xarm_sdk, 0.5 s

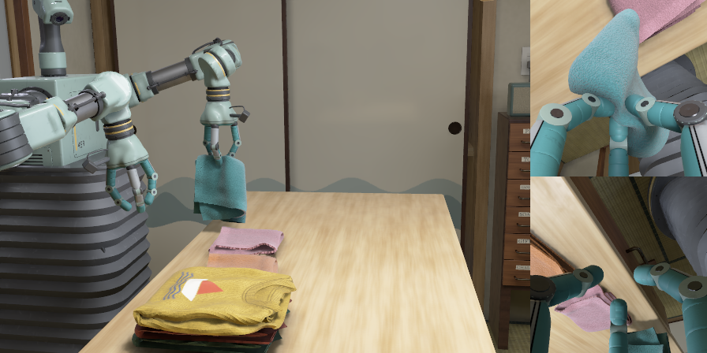R 334 -248 970, 13 13 -98, -51 86 5, 34, tips 0 -25 147, 22 13 147, -22 13 147. L 436 55 1011, 0 0 -100, -1 -100 0, 8, tips 0 15 144, 9 -6 143, -9 -5 142. Base. Camera 862 -1492 1290, -19 96 -20, 98 19 -3
right.set_servo_cartesian([334.2, -247.8, 970.1, 177.3, 10.5, -149.5])
right.set_gripper_position(205)
right.move_thumb(0.0, -25.0, 146.5)
right.move_index(21.9, 12.6, 146.6)
right.move_middle(-21.7, 12.6, 146.8)
left.set_servo_cartesian([436.2, 55.4, 1010.9, -179.9, 0.2, -0.5])
left.set_gripper_position(49)
left.move_thumb(0.0, 15.4, 144.0)
left.move_index(9.3, -5.6, 143.4)
left.move_middle(-8.6, -5.1, 142.3)
base.move(0.0, 0.0, 0.0)

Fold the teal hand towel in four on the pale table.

right.set_servo_cartesian([330.3, -252.4, 970.4, 177.2, 10.9, -149.6])
right.set_gripper_position(208)
right.move_thumb(0.0, -24.9, 147.0)
right.move_index(22.5, 12.6, 147.2)
right.move_middle(-21.7, 12.7, 146.7)
left.set_servo_cartesian([432.1, 50.3, 1013.4, -179.6, -0.1, -0.6])
left.set_gripper_position(0)
left.move_thumb(0.0, -2.0, 134.2)
left.move_index(-11.2, 5.9, 127.8)
left.move_middle(11.0, 6.3, 128.7)
base.move(-0.5, -0.4, 0.0)
